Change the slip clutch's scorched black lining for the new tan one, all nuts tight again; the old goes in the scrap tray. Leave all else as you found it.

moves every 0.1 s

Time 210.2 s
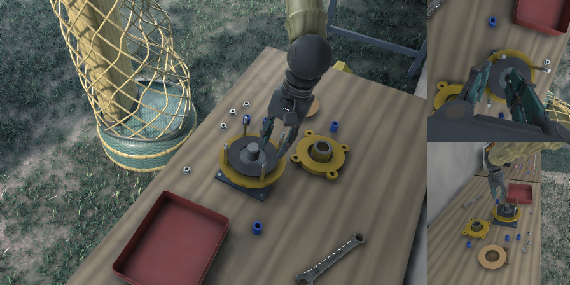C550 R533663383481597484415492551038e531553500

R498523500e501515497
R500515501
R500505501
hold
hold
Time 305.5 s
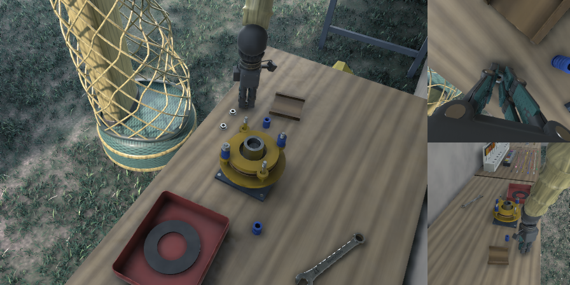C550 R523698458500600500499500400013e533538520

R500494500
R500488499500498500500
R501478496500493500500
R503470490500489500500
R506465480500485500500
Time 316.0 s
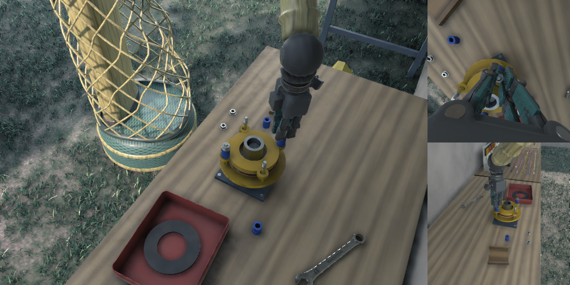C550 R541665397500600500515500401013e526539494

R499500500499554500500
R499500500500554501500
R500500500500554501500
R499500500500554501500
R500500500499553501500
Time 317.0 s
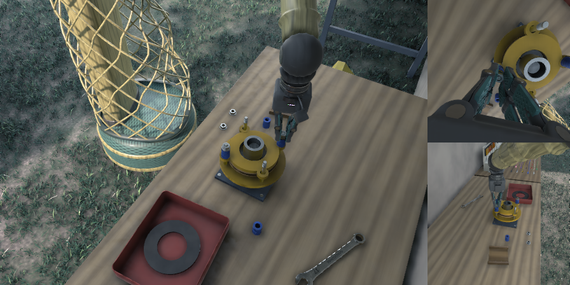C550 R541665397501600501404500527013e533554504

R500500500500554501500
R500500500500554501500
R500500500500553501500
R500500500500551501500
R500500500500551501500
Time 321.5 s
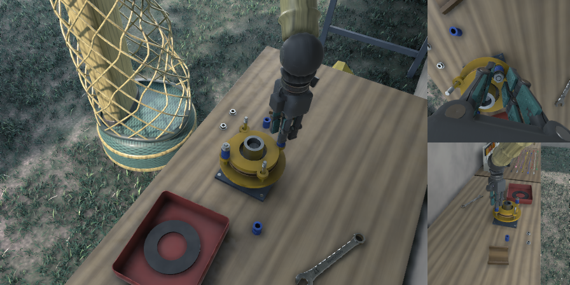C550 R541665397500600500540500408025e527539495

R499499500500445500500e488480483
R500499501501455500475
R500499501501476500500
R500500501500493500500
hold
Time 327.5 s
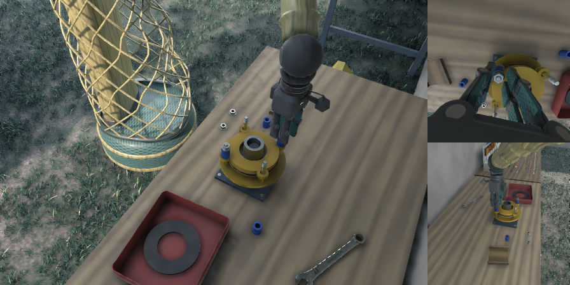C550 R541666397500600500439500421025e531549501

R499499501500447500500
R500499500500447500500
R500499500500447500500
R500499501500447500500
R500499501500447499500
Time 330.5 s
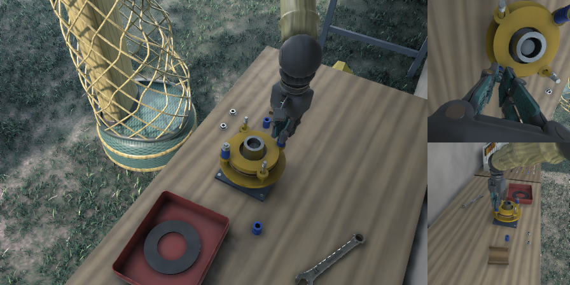C550 R541666397501600500430500571013e534559506

R500499500500551501500
R500499500500551501500
R500499500500551501500
R500499500500551501500
R500499500500551501500
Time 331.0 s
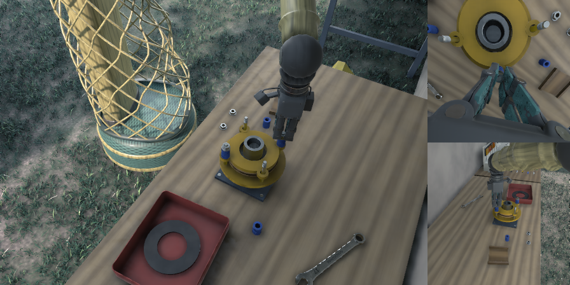C550 R541666397500600500526499597013e534563508

R500499500500551501500
R500499500499551501500
R500499500499550501500
R500499500500536500500
R500499500500516500500
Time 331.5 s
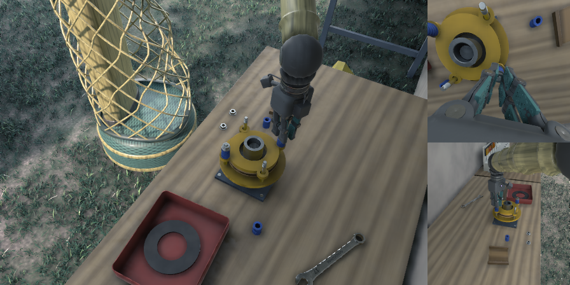C550 R541666397500600500587500549013e535565509

hold
hold
R500499500500499500512
hold
hold
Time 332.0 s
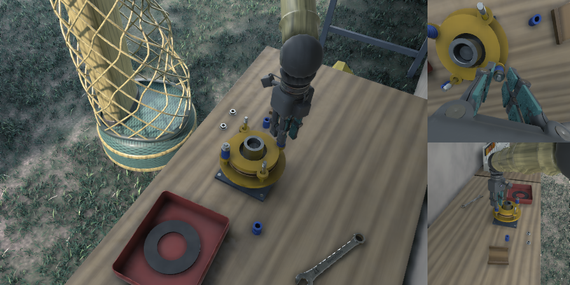C550 R541666397500600500587500549025e535565509

hold
R500500501500494500500
R500500501500475500500
R499499501500457500500
R499499501500450500500
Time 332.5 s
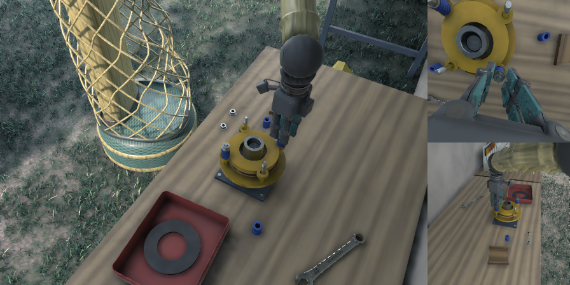C550 R541666397500600500559500581025e535564509

R500499500500449499500
R500499500500449499500
R500499500500450500500
R500500501500449500500
R500499501500449500500
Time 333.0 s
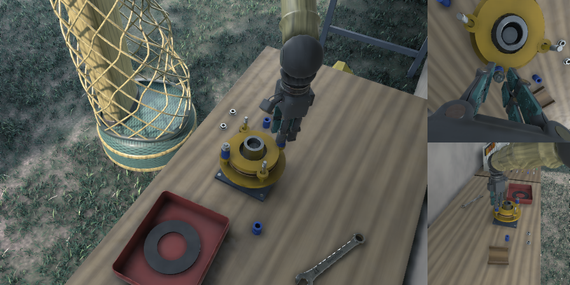C550 R541666397500600501477499597025e534561507

R499499501500449499500
R500499501500449499500
R500499500500449500500
R500499500500449500500
R500500501500448499500
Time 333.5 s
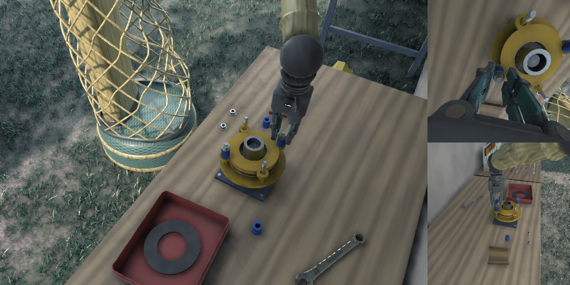C550 R541666397500600501404500529025e533557505

R499500501500447499500
R499499500500446500500
R500498500500446500500
R500499501500447500500
R500499501500447499500
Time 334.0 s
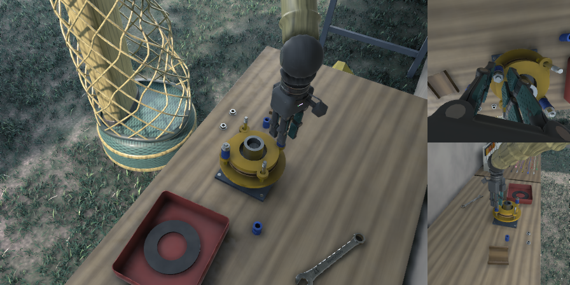C550 R541666397500600500423500436025e532552502

R500499501500447499500e495484491
R500499501500447500500
R499499500500446500500
R500499500500446500500
R500500501500447500500
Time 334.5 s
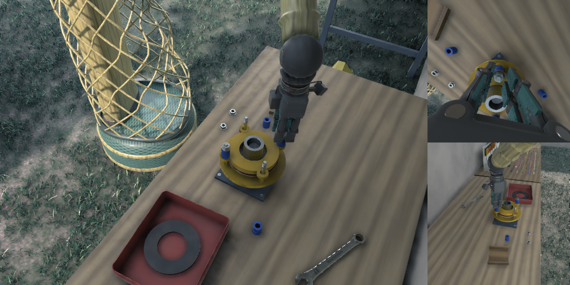C550 R541666397499600500512500401025e529544498

R500499501500447499500
R499499501500446499500
R500499500500445500500
R500499500500455500475
R500499501500476500500
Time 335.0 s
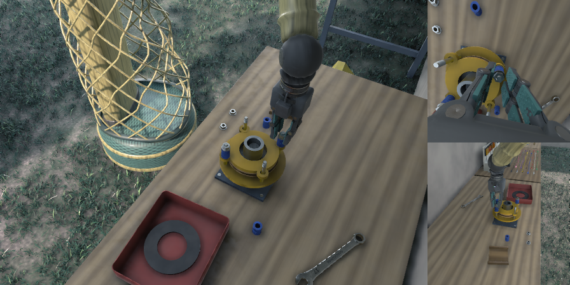C550 R541666397500600500585500447017e525536492

hold
hold
R500499500500511500500
R500499500500533500500
R500499500500549500500e508515511
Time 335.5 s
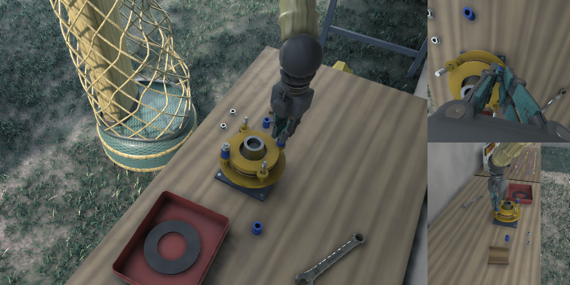C550 R541666397500600500566500425013e526537493

R500500500500554501500
R499500500500554501500
R499500500500554501500
R499500500500554501500
R499500500499554501500
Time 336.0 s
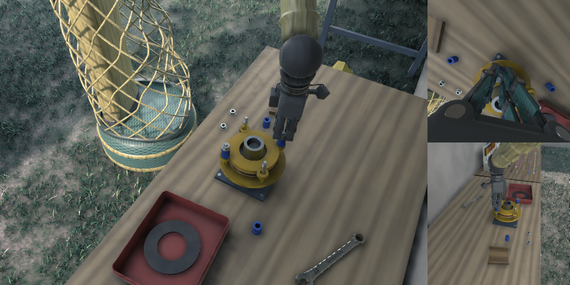C550 R541666397500600501484501401013e530546499

R499500500499555501500
R499500500500555501500
R499500500500554501500
R499500500500554501500
R500500500500554501500
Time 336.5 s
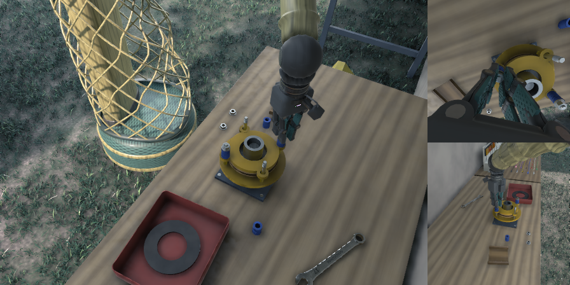C550 R541666397501600501408501460013e532553503

R500500500500554501500
R500500500500554501500
R499500500500554501500
R499500500500553501500
R500500500500552501500
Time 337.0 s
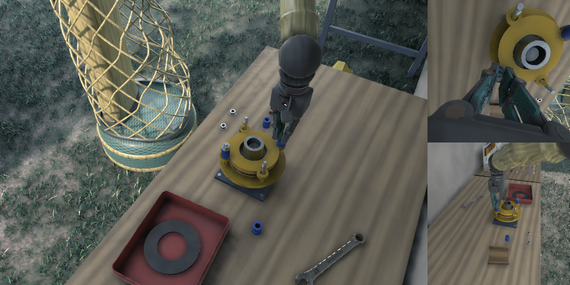C550 R541666397501600500422501562013e533558506

R500500500500552501500
R500500500500551501500
R500500500500549501500
R500500500500546501500
R500500500500542501500
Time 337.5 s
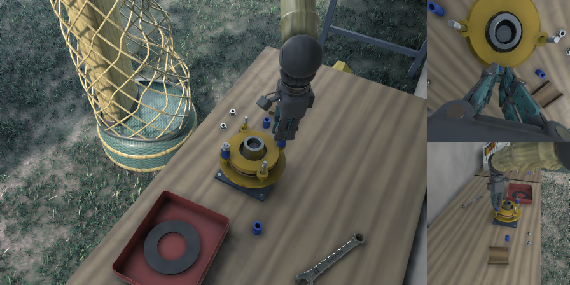C550 R541666397500600500499500600013e534562508

R500500500500537500500
R500500500499533500500
R500500500499530500500
R500500500500526500500
R500500500500523500500
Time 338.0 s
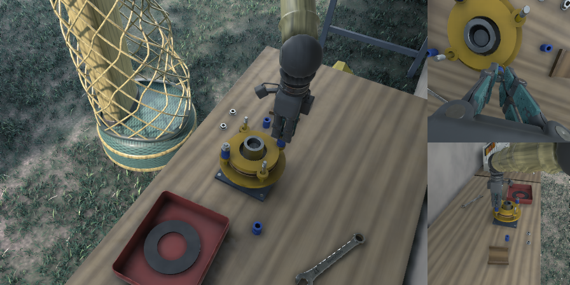C550 R541666397500600500550500586015e535564509

R500500500500517500500
R500500500500509500500
hold
hold
R500500500500500500517
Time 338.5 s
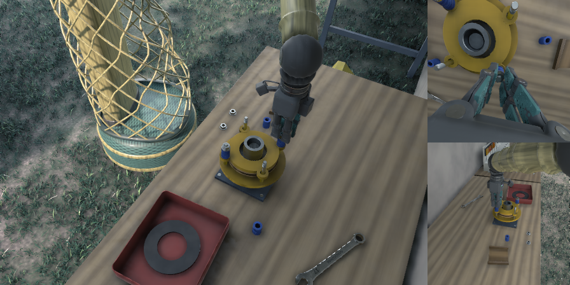C550 R541666397500600500560500580016e535565509

hold
R500500501
hold
hold
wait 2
R500493500
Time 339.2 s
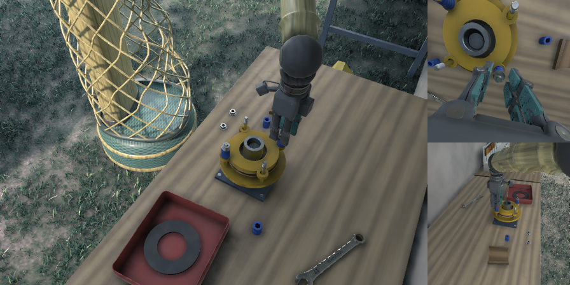C550 R541666397500600500560500580032e535565509

R499486500
R498480496500497500500
R496478490500494500504
R492484477500492500500
R487494465500491500500
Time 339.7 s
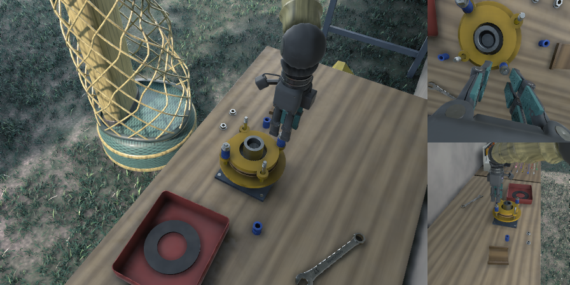C550 R539657392500600500554500584036e533560505

R485500455500489500500
R483502450500488500500
R483504450500488500500
R483508451499488499500
R485518455499487499500
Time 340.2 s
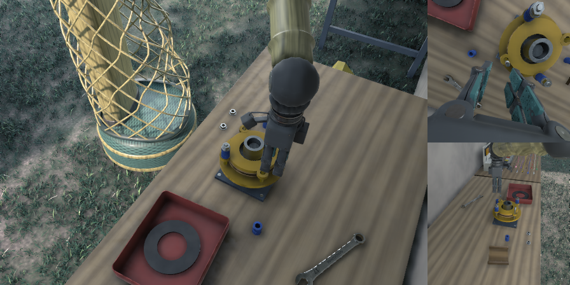C550 R531659369499600501536500593036e525565480

R486529461500487499500
R489539468500488499500
R491544474499488499500
R493543480499488499500
R494538484499490499500
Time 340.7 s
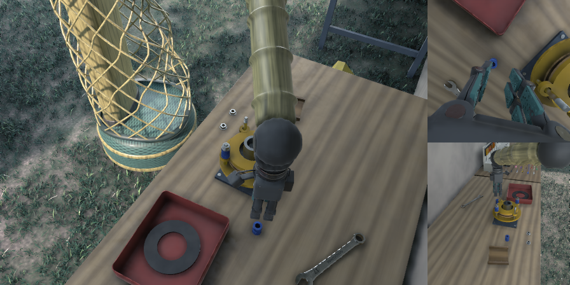C550 R524680349500600501512499599036e513581462

R497528491499493499500
R499517497499496499500
R501507501
R500501502
hold
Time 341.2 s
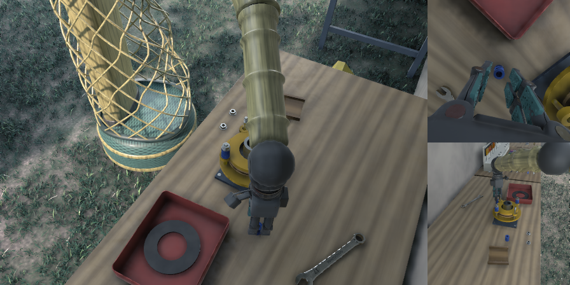C550 R523689346500600500505500600036e509587458

hold
R500503501
R500508500
R501513500
R500514501
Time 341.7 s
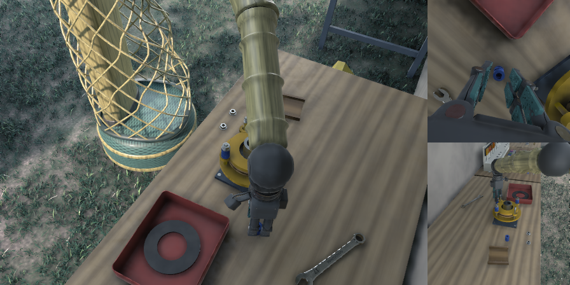C550 R523692346500600500505500600036e509590457

R500511501
R499506501
hold
R500500501
hold
